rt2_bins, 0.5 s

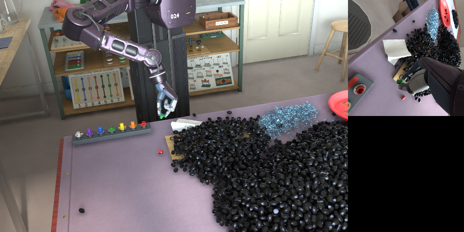R 368 -249 92, 11 -47 -88, 44 81 -38, 3, tips 12 28 105, 14 50 106, 5 37 60, -8 34 54, -18 33 48. Base. Camera 1402 -781 733, -76 42 -49, 52 85 -7

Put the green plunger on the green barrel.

0 101 90 129 129 96 65 253 128 128 128 128 128 128 128 128 128 128 128 128 128 128 128 128 128 128
